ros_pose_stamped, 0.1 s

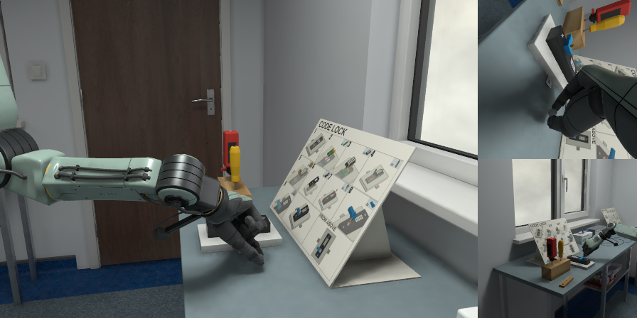R 555 -226 31, 49 -33 -81, 56 83 1, 4, tips 19 40 148, 22 71 150, 8 54 78, -14 50 69. Base. Camera 193 -800 398, 47 85 -24, 87 -49 -1
pose: {position: {x: 0.5545, y: -0.2259, z: 0.0305}, orientation: {x: 0.282, y: 0.908, z: -0.086, w: 0.298}}
gripper: {position: 0.0036}
thumb: {thumb_x: 0.0189, thumb_y: 0.0395, thumb_z: 0.1484}
index: {index_x: 0.0215, index_y: 0.0708, index_z: 0.1504}
middle: {middle_x: 0.0085, middle_y: 0.0537, middle_z: 0.0783}
ring: {ring_x: -0.0135, ring_y: 0.0503, ring_z: 0.0693}
base: {forward: 0.0000, left: 0.0000, turn_left: 0.000}

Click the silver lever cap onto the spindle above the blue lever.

pose: {position: {x: 0.5560, y: -0.2264, z: 0.0329}, orientation: {x: 0.327, y: 0.913, z: -0.079, w: 0.232}}
gripper: {position: 0.0000}
thumb: {thumb_x: 0.0196, thumb_y: 0.0459, thumb_z: 0.1467}
index: {index_x: 0.0223, index_y: 0.0652, index_z: 0.1486}
middle: {middle_x: 0.0084, middle_y: 0.0532, middle_z: 0.0785}
ring: {ring_x: -0.0135, ring_y: 0.0499, ring_z: 0.0697}
base: {forward: 0.0000, left: 0.0000, turn_left: -0.001}
